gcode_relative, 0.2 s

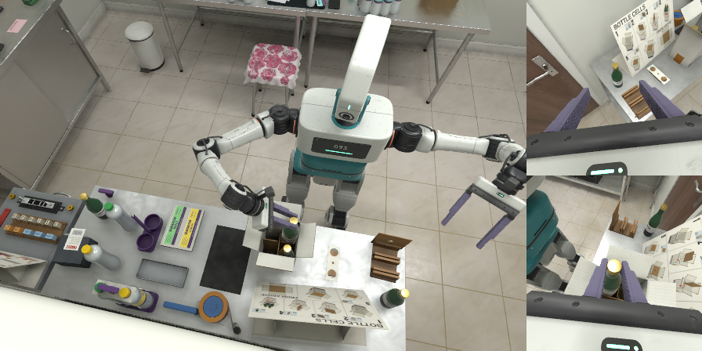R 441 -128 298, -11 70 -71, 99 16 1, 28. L 414 382 374, 61 -35 -71, -50 -86 0, 100. Base. Camera 828 -133 1315, -47 -11 -88, -19 98 -2

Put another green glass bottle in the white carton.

T1 G91 G1 X0.9 Y-0.8 Z-41.0 A0.0 B0.0 C0.0 S0.0
